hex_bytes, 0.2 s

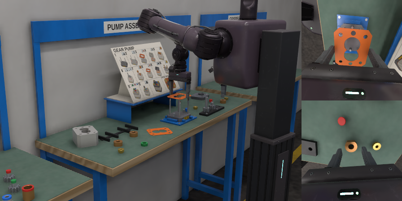R 452 539 2198, 0 100 0, 34 0 94, 52. L 151 455 1852, 0 100 0, -79 0 61, 91. Base. Camera 1444, 0 26 97, 100 -1 0

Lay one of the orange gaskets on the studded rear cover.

80080080080080080086880B7F6853800800800483800800800
